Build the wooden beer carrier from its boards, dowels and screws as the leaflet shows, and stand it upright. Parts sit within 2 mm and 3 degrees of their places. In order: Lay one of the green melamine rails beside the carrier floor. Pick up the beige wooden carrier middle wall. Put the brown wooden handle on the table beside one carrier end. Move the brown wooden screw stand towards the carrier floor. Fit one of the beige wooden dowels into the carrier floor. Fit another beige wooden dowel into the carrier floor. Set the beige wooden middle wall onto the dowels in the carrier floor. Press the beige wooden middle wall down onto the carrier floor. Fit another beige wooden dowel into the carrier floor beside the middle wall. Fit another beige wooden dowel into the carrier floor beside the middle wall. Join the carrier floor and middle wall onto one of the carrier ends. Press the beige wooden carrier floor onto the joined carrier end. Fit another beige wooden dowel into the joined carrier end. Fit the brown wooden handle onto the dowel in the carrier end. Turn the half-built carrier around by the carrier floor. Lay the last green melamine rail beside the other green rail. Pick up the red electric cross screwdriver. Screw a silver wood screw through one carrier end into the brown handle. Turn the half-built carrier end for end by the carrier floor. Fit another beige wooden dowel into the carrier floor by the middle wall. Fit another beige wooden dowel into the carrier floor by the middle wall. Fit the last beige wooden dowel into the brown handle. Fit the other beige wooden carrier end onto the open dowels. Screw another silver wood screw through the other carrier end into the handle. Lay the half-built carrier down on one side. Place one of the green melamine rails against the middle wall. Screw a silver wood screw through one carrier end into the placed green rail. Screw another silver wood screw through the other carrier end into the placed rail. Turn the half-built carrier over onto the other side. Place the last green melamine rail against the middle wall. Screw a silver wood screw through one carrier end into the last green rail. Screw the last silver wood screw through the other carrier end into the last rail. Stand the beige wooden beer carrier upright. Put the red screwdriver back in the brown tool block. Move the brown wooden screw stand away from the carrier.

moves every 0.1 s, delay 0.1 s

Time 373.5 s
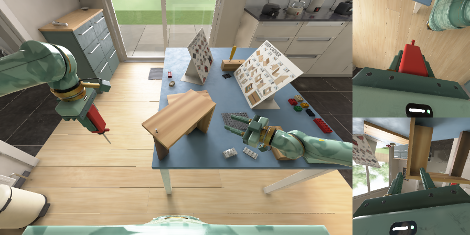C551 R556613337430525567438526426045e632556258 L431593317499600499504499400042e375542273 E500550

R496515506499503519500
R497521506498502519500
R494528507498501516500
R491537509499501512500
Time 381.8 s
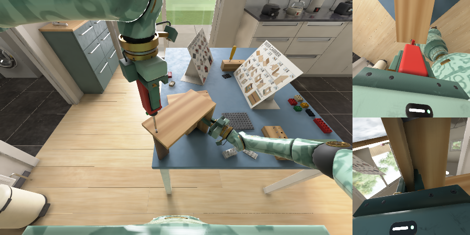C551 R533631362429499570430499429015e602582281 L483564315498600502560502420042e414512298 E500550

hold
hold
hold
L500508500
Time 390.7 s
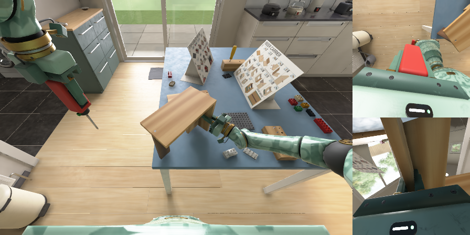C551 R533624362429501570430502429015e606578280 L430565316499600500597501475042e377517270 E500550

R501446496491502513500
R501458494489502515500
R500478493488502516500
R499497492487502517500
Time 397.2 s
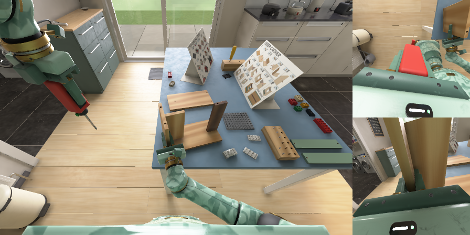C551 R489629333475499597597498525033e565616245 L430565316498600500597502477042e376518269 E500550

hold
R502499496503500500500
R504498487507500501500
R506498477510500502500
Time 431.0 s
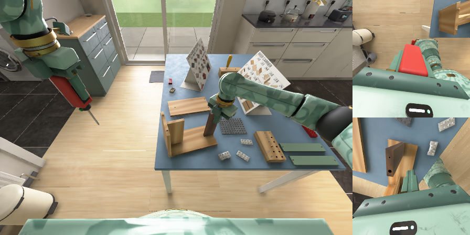C551 R550627345498600499564501423000e601564293 L430566321498600500597502477042e378517272 E500550

R554513493500498499500
R554513494
R554513494500498500500
R555513494
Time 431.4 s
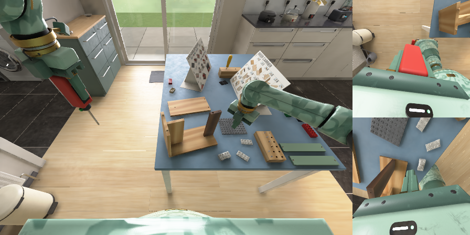C551 R573633343498600499566501425000e613565283 L430566321498600500597502477042e378517272 E500550

R555513493500499499500
R555513493500498499500
R553512494
R553512494500499499500
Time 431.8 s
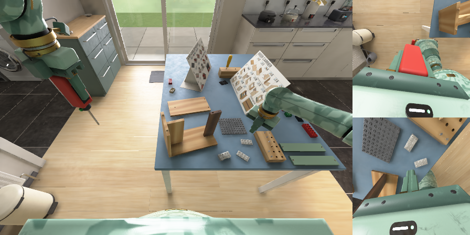C551 R596638340499600499568500427000e621565274 L430566321498600500597502477042e378517272 E500550

R554513493500498499500
R555513493
R552514494
R543522495500499499500
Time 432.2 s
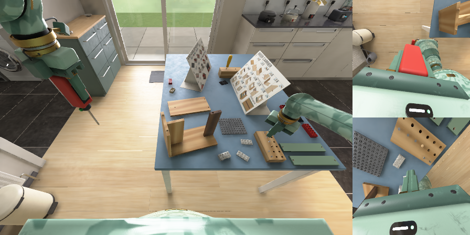C551 R619644338499600499570500428000e624565270 L430566321498600500597502477042e378517272 E500550

R532531496
R517533498501499499500
R505529499
R499517500
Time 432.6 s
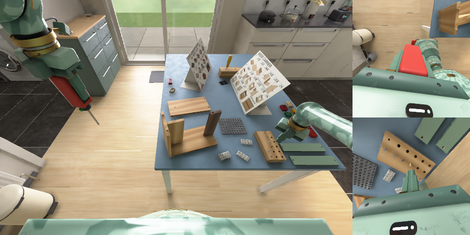C551 R634657336499600499571500429000e618572272 L430566321498600500597502477042e378517272 E500550

hold
R500500500500500500500
hold
hold
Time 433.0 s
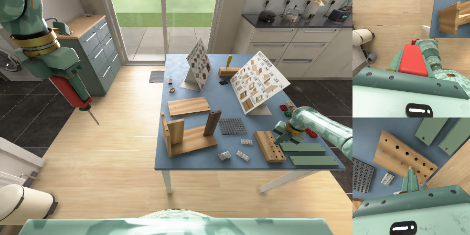C551 R634660336500600500571500429000e617573273 L430566321498600500597502477042e378517273 E500550

hold
hold
R499499499500500500522
hold
R500500499
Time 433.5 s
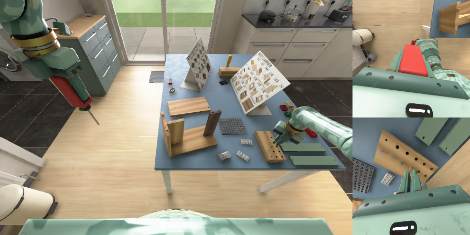C551 R633660336500600500571500429020e617573273 L430566321498600500597502477042e378517273 E500550

hold
R500505500
R500515501
R500521500
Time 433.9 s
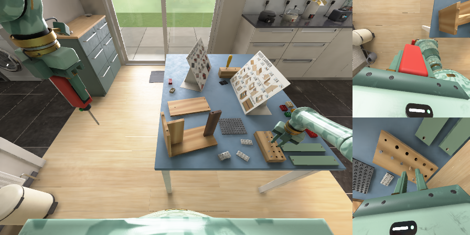C551 R633663336499600499571500429022e615575275 L430566321498600500597502477042e378517273 E500550

R500521500501500500500
R500515500
hold
hold
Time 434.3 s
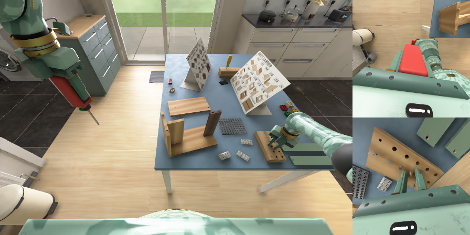C551 R633669336499600500571501429022e610578278 L430566321498600500597502477042e378517272 E500550

hold
hold
R500500499500500500478
hold
hold
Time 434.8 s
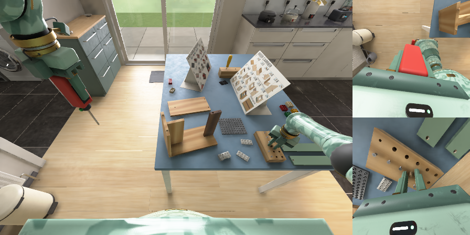C551 R633669336499600500571501429006e609578278 L430566321498600500597502477042e378517272 E500550

hold
hold
hold
R500487500
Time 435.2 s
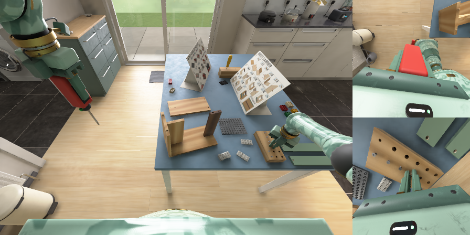C551 R633669336499600500571501429006e610578278 L430566321498600500597502477042e378517273 E500550

R498474500500499500500
R489465502500494500500
R477463505500489501500e521478489
R466467507500485501500
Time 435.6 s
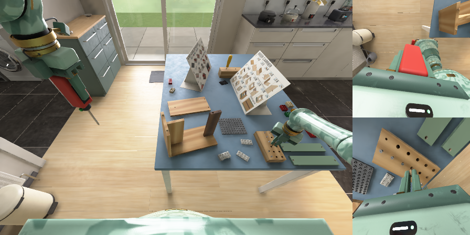C551 R631660337500600500573500432006e617574273 L430566321498600500597502477042e378517273 E500550

R459472509499482501500
R457475510499480500500
R457475510499480500500
R457475509500480501500
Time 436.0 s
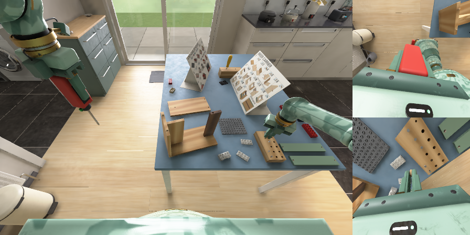C551 R616648340500600500588500452006e621568272 L430566321498600500597502477042e378517273 E500550

R457476510500480501500
R457476510500480500500
R457476510499481500500
R457476510499481500500
